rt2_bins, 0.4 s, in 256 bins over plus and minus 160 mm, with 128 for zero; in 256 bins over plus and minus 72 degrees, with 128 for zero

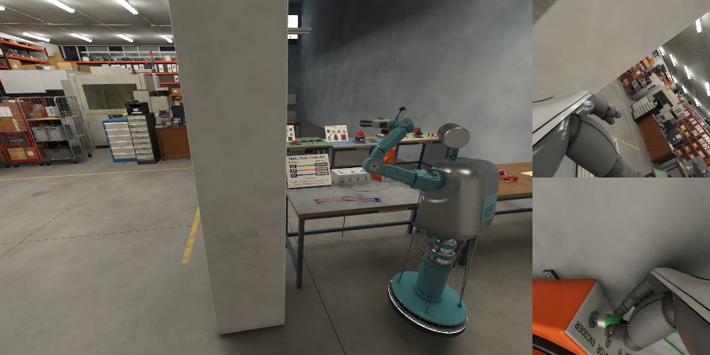R 609 -515 50, 97 24 9, 5 15 -99, 4, tips 16 34 124, 15 60 125, 7 45 62. L 443 299 665, 90 -43 6, -44 -88 18, 96, tips 15 12 123, 21 -106 124, 4 -106 125. Base. Camera -478 1565 850, 82 -45 -36, -49 -87 -2

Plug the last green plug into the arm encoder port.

0 132 127 128 128 128 128 255 128 129 127 128 127 127 128 128 128 128 128 128 128 128 128 0 128 128 128 128 128 128 128 128 128 128 128 128
